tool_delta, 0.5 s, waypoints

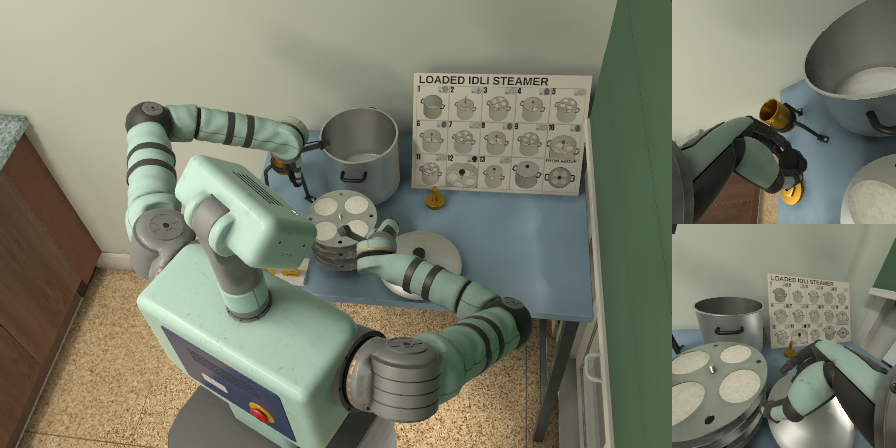R -62 1252 950, -41 79 46, 73 -2 69, 29, tips 13 11 104, 13 68 106, 5 37 62. L -242 1229 1127, 7 99 -15, 41 -17 -90, 26, tips 12 -21 104, 17 -59 105, 3 -59 105. Base. Camera 1412, -9 78 62, 99 12 0

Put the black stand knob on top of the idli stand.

R500500500t500500500i500500500m500500500 L532578508499493541485t502478493i499516495m501508498 B500500500
